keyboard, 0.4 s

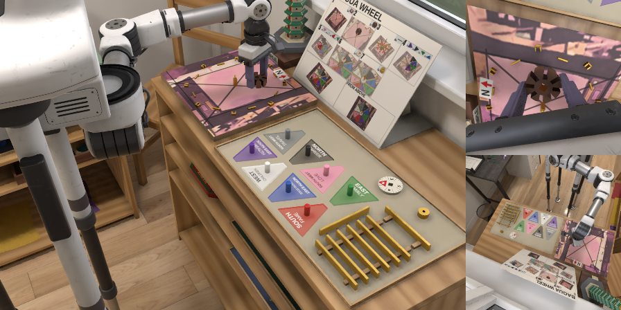R 33 846 1322, -1 100 0, -60 -1 -80, 55. Base. Camera 939, -3 65 76, 100 4 0

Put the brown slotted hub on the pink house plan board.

> a44 f13 w41 q10 x10
